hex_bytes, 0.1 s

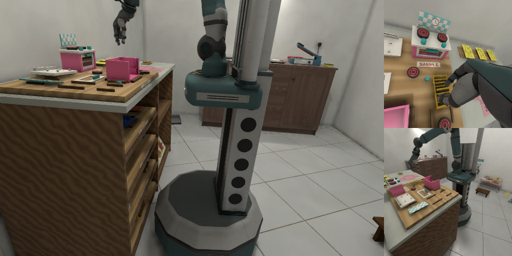R -335 44 1110, 8 96 -26, -71 23 66, 14, tips 15 27 125, 15 67 125, 6 44 74. Base. Camera 1012, 2 39 92, 100 -6 0

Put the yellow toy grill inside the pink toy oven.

7B38768B379B71B696DB1800800800800800800800800800800800800
